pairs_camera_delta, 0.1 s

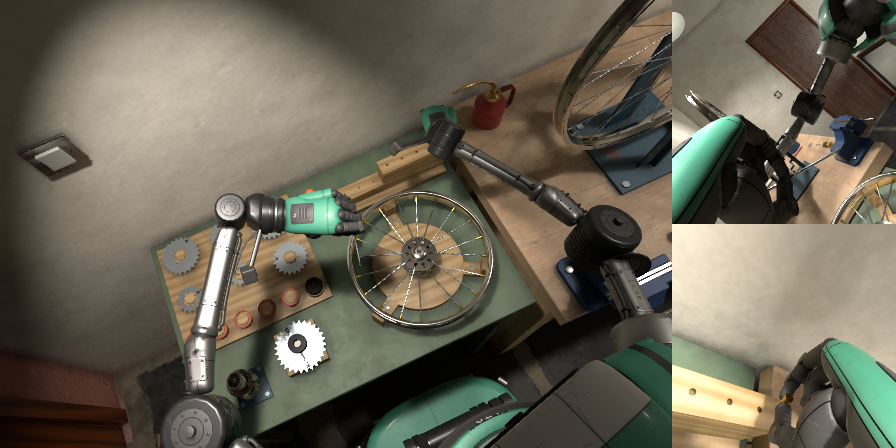R 229 -207 1191, 22 27 94, -13 -94 30, 0, tips 18 36 106, 19 53 108, 6 45 64, -10 42 57, -22 41 52. L 37 11 885, 69 15 71, -72 14 68, 0, tips 18 -38 106, 19 -51 108, 6 -44 65, -10 -43 57, -21 -41 52. Base. Camera 1181, -11 -39 -91

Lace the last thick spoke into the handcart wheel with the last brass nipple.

R: position x=-8 y=+5 z=-21 rotation rx=+7.1 ry=+3.5 rz=-13.5 thumb thumb_x=+1 thumb_y=+2 thumb_z=-1 index index_x=+1 index_y=-3 index_z=-1 middle middle_x=+0 middle_y=+0 middle_z=+0 ring ring_x=+0 ring_y=+0 ring_z=+0 little little_x=+1 little_y=-1 little_z=+1 | L: position x=-14 y=+3 z=+38 rotation rx=-8.5 ry=-12.3 rz=-0.6 thumb thumb_x=+0 thumb_y=-4 thumb_z=-1 index index_x=+1 index_y=+4 index_z=-2 middle middle_x=+0 middle_y=+0 middle_z=+0 ring ring_x=+0 ring_y=+0 ring_z=+0 little little_x=+0 little_y=+0 little_z=+0
